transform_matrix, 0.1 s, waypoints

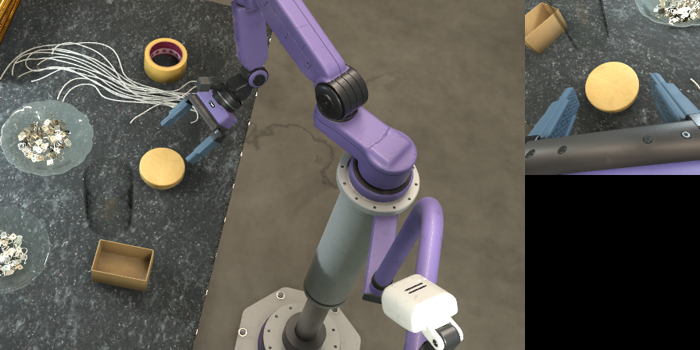R 412 -77 87, 57 57 -59, 71 -70 1, 94. Camera 244 978 1659, -1 -54 -84, -97 -19 14
matrix: 0.414 0.710 0.569 0.412 0.425 -0.704 0.569 -0.077 0.805 0.006 -0.593 0.087; gripper: 0.094

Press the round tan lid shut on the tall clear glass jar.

matrix: 0.514 0.705 0.489 0.406 0.513 -0.709 0.484 -0.073 0.688 0.002 -0.726 0.037
